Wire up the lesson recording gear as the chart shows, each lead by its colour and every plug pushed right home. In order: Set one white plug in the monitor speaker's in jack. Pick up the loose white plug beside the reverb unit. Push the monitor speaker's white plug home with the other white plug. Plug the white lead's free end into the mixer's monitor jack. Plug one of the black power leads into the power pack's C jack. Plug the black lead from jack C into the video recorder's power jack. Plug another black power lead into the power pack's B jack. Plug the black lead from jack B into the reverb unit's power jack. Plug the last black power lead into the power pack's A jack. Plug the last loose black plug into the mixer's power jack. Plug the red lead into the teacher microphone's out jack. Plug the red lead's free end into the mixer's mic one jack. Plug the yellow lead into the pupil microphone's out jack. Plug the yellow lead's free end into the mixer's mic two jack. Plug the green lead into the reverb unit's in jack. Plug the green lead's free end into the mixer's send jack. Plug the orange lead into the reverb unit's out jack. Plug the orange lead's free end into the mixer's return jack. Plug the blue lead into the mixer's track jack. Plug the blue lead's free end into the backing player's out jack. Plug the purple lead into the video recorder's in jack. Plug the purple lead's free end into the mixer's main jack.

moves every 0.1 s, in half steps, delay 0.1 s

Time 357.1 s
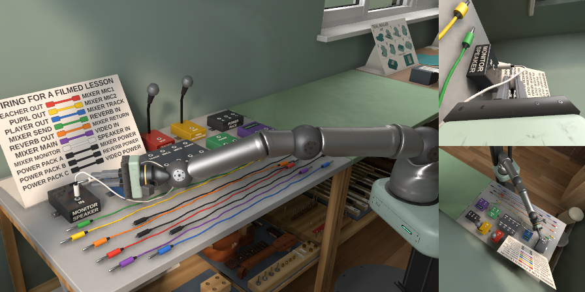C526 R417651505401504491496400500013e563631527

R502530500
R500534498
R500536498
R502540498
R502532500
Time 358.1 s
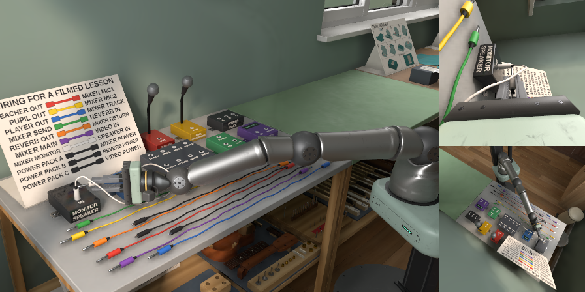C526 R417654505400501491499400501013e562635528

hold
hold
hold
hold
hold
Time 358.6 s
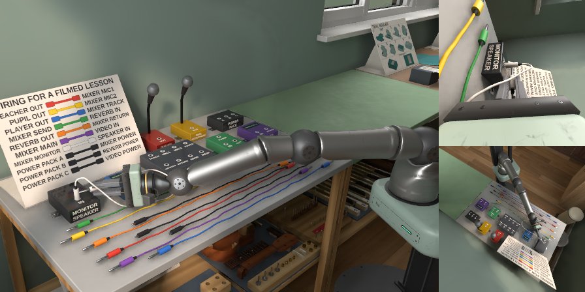C526 R418658505401507491493400499013e562634528

R498496496
R500490498
R504480500
R512474507
R525474519
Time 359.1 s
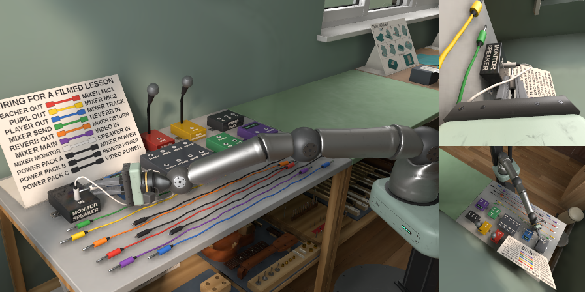C526 R418655505401507491493400499013e563627529

R537474528
R539470526
R533466522502500496500
R521454515507498490500
R510446509511500485500
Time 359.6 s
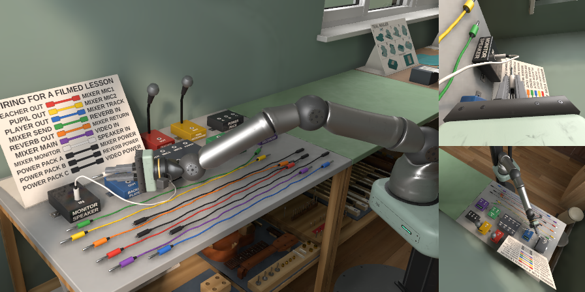C526 R427647511401508490492400498013e567605535

R506442508517500479500
R508440506521498475500
R513440513522498471500
R519444517522500471500
R525446525522500471500
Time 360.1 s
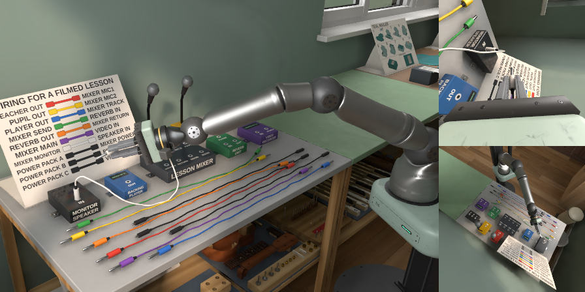C526 R430631514405532492470407480013e574593526

R530454534522500471500
R538464542522500471500
R544472546522498471500
R545480550522498471500
R547488553522500469500
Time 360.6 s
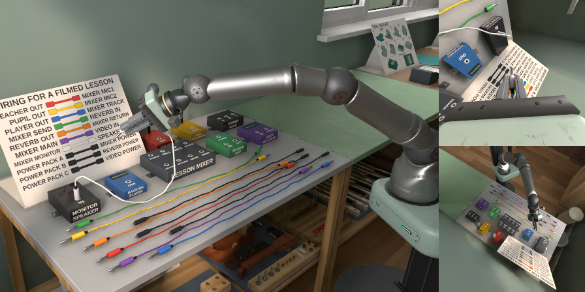C526 R440620525417556501448424462013e579585525

R549494553522500469500
R551498553522498471500
R549506555522498471500
R547514553522500471500
R546526548522500471500
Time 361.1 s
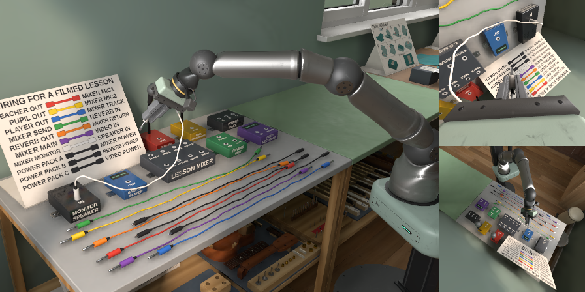C526 R454620540436575514431450448013e582581527

R540540542522498469500
R528556532522498469500
R521564523524500471500
R513570513521500473500
R508570506519498475500
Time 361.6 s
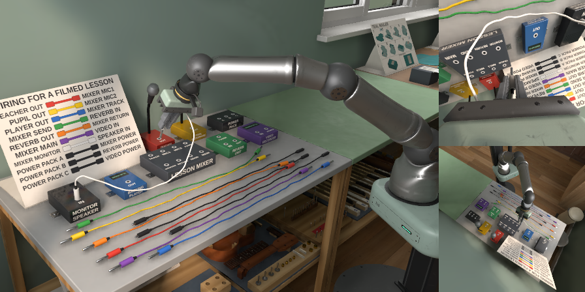C526 R462633549458585531422483440013e576589526

R504568504515498481500
R504560502511500487500
R502546502
R500530500
hold
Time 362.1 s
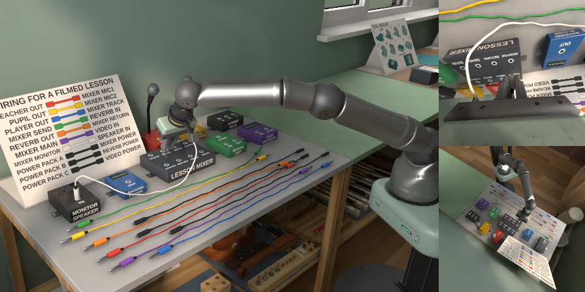C526 R463649550469587539421500439013e572598524

R500504498
hold
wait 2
R500502500
R500506500
R500510500
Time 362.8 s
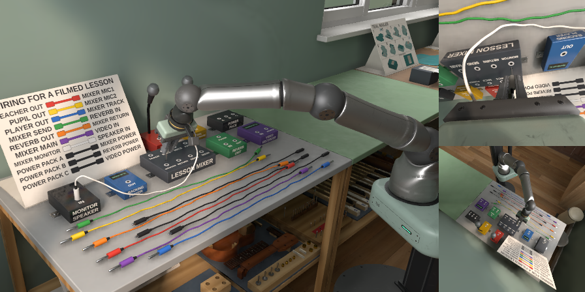C526 R463650550469587539421499438013e572598524

R500512500
R500512500
R500512500
R500512500
R500510498
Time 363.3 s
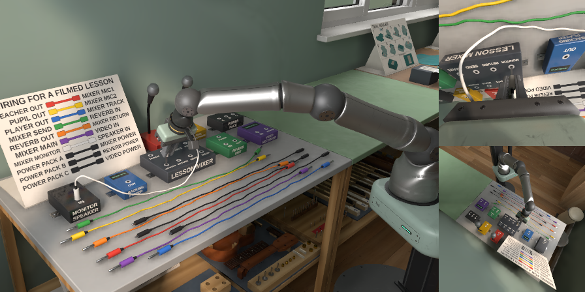C526 R463653550469587539421499438013e572598523

R500514500
R500518502
R500512502
R500512502
R498516502
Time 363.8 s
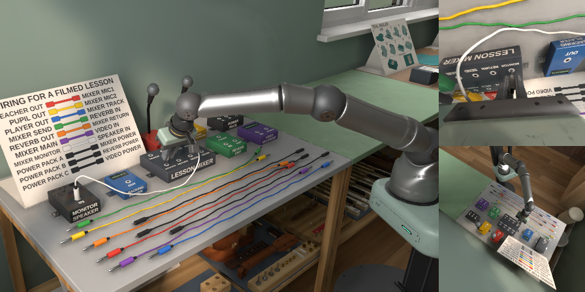C526 R464656549469586539421499438013e572598522

R498520502
R498526502
R498530502
R498534502
R498540502
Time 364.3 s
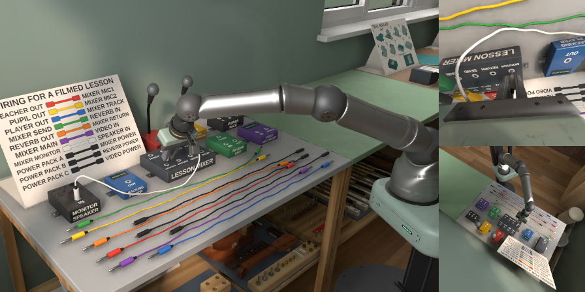C526 R464656549468586540421499438013e572599522

R498504500500500498500
R498502500
hold
R500502502498500500500
hold
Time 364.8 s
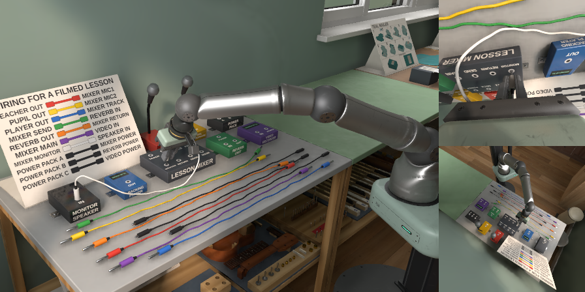C526 R463656549469586540421500438013e572599522

hold
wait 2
R500508502
R500512502
R500516502
R500522502498500498500
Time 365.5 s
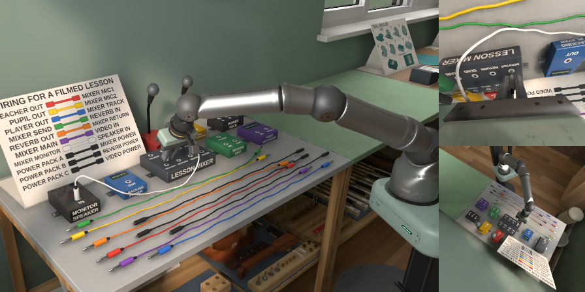C526 R463656549468586539421499438013e572599522

R500526502
R500530500
R500532500
R500536502
R500542502
